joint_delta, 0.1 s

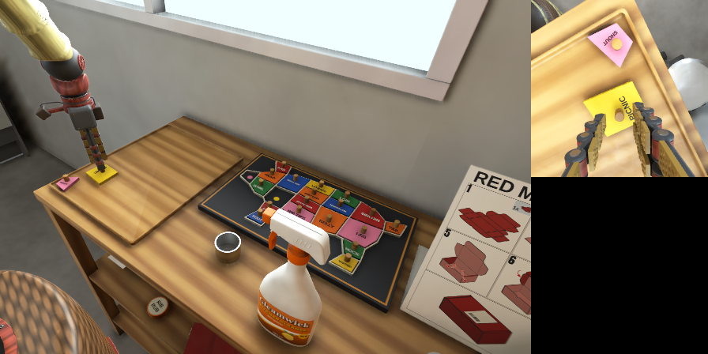R joints -56 30 34 78 0 37 69, 381 518 917, 1 0 -100, 23 97 1, 34. Torso joints 311. Base. Camera 216 -310 1450, 57 54 -63, 72 -69 6

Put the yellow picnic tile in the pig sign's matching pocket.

R501505501497501496498500 B500500500
